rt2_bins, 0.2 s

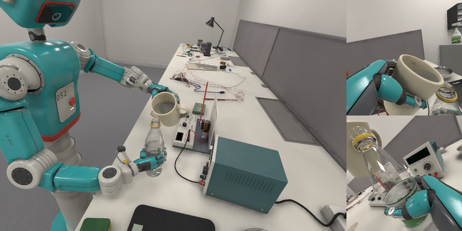R 402 -52 99, 8 100 -2, 100 -8 5, 52, tips 13 0 82, 13 63 82, 2 62 83, -8 63 80, -19 69 67. L 421 2 233, 40 -69 -60, -90 -18 -40, 63, tips 11 9 81, 13 -70 81, 2 -70 83, -8 -69 81, -18 -69 67. Camera 483 -479 493, -6 85 -52, 99 12 8

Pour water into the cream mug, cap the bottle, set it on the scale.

0 128 128 128 128 128 128 106 128 128 128 128 128 128 128 128 128 127 128 128 128 128 128 128 128 128 128 128 128 35 128 128 128 128 128 128 128 128 128 128 128 128 128 128 128
